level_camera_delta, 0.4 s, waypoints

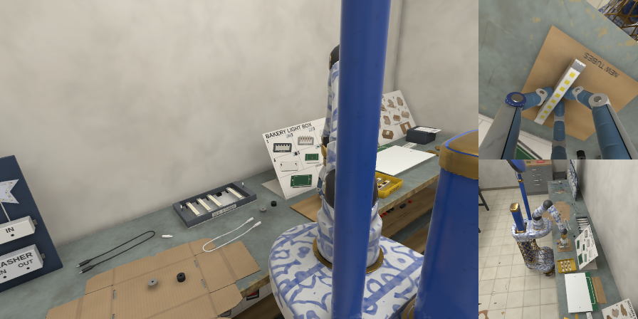R 305 562 918, 1 100 1, -85 1 -52, 18, tips 0 -19 147, 14 10 146, -12 9 147. Base. Camera 594, -4 36 93, 99 10 0

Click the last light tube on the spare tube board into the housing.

R443454510500500500485t500507497i497495498m504494497 B500500500
